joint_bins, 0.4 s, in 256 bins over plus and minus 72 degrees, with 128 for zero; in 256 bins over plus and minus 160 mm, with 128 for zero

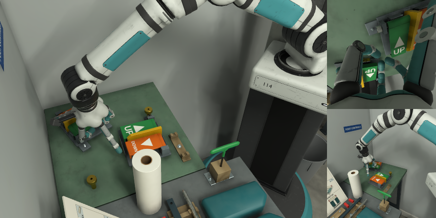R joints 40 53 74 -21 57 146, 499 -472 72, -23 -20 -95, -97 -7 25, 16, tips 0 -16 133, 113 -37 129, 10 13 133, -9 13 133, -111 -37 130. Torso joints 678. Base. Camera 918 59 754, -61 -40 -69, -54 84 0

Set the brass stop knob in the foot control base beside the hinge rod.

128 128 128 128 128 128 253 128 74 137 108 135 140 160 173 137 95 173 136 148 135 141 128 128 128 128
